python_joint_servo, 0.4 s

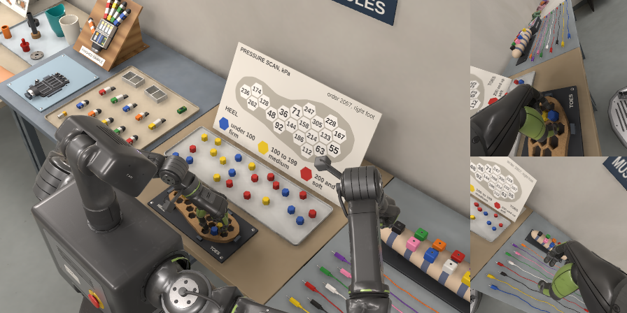R joints 108 72 -78 111 -91 94 -140, 423 -332 359, -18 3 -98, 98 -2 -18, 38, tips 15 21 124, 24 73 125, 6 73 125, -10 40 66, -21 39 59. L joints 41 50 -68 121 54 -53 5, 367 94 40, -1 0 -100, -48 88 0, 20, tips 15 -23 125, 15 -71 125, 6 -43 72, -10 -41 64, -22 -39 58. Torso joints 467. Base. Camera -285 -708 1373, 48 51 -71, 70 -71 -4
right.servo_j([1.879, 1.264, -1.360, 1.941, -1.583, 1.640, -2.435])
right.gripper.move(0.038)
right.move_thumb(0.015, 0.021, 0.124)
right.move_index(0.024, 0.073, 0.125)
right.move_middle(0.006, 0.073, 0.125)
right.move_ring(-0.010, 0.040, 0.066)
right.move_little(-0.021, 0.039, 0.059)
left.servo_j([0.724, 0.877, -1.189, 2.111, 0.937, -0.926, 0.080])
left.gripper.move(0.020)
left.move_thumb(0.015, -0.023, 0.125)
left.move_index(0.015, -0.071, 0.125)
left.move_middle(0.006, -0.043, 0.072)
left.move_ring(-0.010, -0.041, 0.064)
left.move_little(-0.022, -0.039, 0.058)
torso.move(0.467)
base.move(0.000, 0.000, 0.000)

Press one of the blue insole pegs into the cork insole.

right.move_index(0.023, 0.074, 0.125)
right.move_ring(-0.010, 0.040, 0.065)
left.servo_j([0.740, 0.909, -1.172, 2.151, 0.968, -0.945, 0.084])
left.gripper.move(0.019)
left.move_thumb(0.015, -0.023, 0.124)
left.move_middle(0.006, -0.043, 0.075)
left.move_ring(-0.010, -0.041, 0.065)
left.move_little(-0.021, -0.039, 0.060)
